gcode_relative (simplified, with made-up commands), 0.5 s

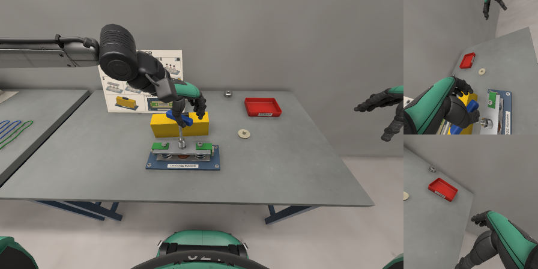R 427 -479 1021, 1 0 -100, 99 -14 1, 96, tips 15 -12 123, 21 106 124, 4 106 125, -13 107 122, -28 104 102. L 424 44 1019, 0 -1 -100, -66 75 -1, 45, tips 16 -24 124, 21 -82 126, 4 -87 125, -12 -89 121, -27 -90 109. Base. Camera 138 2 1289, 65 2 -76, 2 -100 0

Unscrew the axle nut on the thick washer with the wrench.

T2 G91 G1 X-4.5 Y17.0 Z-2.7 A0.3 B-0.1 C3.1 S50.7
T2 M100 (thumb) -0.1 -1.3 -0.1
T2 M100 (index) 0.0 5.1 -0.1
T2 M100 (middle) 0.0 4.8 -0.2
T2 M100 (ring) 0.0 9.6 0.0
T2 M100 (little) 0.5 10.3 0.6
